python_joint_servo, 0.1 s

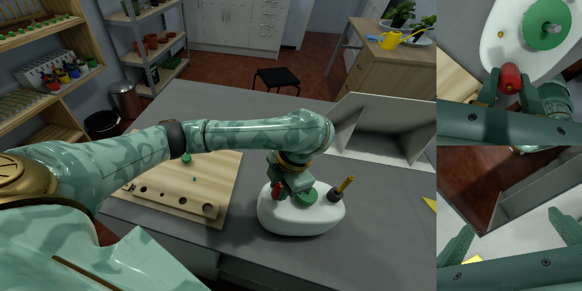R joints 87 78 -90 144 -132 104 -146, 305 -290 189, 0 0 -100, 0 100 0, 110. L joints 64 18 -64 104 114 -140 -89, 435 56 154, 1 0 -100, -59 -81 0, 29. Torso joints 312. Base. Head 35 47. Camera 141 45 597, 56 39 -74, 57 -82 0
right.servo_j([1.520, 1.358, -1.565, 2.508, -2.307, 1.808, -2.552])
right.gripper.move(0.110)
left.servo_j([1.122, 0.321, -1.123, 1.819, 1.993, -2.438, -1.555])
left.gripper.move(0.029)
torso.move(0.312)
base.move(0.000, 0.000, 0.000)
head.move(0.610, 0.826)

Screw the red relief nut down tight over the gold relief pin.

right.servo_j([1.518, 1.358, -1.567, 2.506, -2.309, 1.805, -2.552])
left.servo_j([1.112, 0.311, -1.118, 1.812, 1.992, -2.463, -2.004])
left.gripper.move(0.000)
